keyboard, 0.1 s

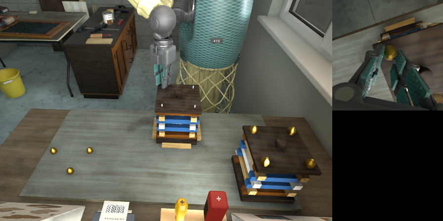R -11 452 683, 0 100 0, 80 0 -60, 23. Base. Camera 1514, 0 67 74, 100 0 0

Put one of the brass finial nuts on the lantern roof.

> a2 s2 x22
